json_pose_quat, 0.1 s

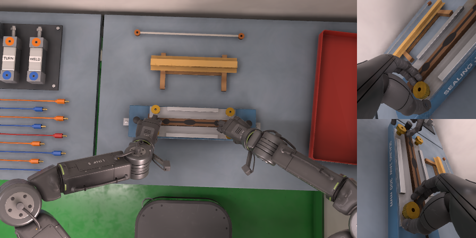R 489 -124 69, 0 -2 -100, 59 80 -1, 35, tips 13 16 105, 20 63 105, 5 63 106, -9 34 55, -18 33 50. L 487 106 70, -1 1 -100, -98 20 1, 35, tips 13 -16 105, 20 -64 105, 6 -63 105, -8 -34 55, -18 -32 50. Base. Camera 403 25 1240, 11 1 -99, 3 -100 0
{"right": {"position": [0.489, -0.124, 0.069], "rotation": [0.005, 0.312, 0.950, -0.008], "gripper": 0.035, "thumb": [0.013, 0.016, 0.105], "index": [0.020, 0.063, 0.105], "middle": [0.005, 0.063, 0.106], "ring": [-0.009, 0.034, 0.055], "little": [-0.018, 0.033, 0.050]}, "left": {"position": [0.487, 0.106, 0.070], "rotation": [0.002, 0.633, -0.774, -0.006], "gripper": 0.035, "thumb": [0.013, -0.016, 0.105], "index": [0.020, -0.064, 0.105], "middle": [0.006, -0.063, 0.105], "ring": [-0.008, -0.034, 0.055], "little": [-0.018, -0.032, 0.050]}, "base": [0.000, 0.000, 0.000]}

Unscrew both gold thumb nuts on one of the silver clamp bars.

{"right": {"position": [0.487, -0.123, 0.070], "rotation": [0.000, 0.473, 0.881, -0.003], "thumb": [0.012, 0.016, 0.105], "little": [-0.018, 0.033, 0.049]}, "left": {"position": [0.488, 0.106, 0.070], "rotation": [0.002, 0.486, -0.874, -0.002], "thumb": [0.013, -0.015, 0.105], "index": [0.020, -0.063, 0.105], "ring": [-0.008, -0.034, 0.056]}}
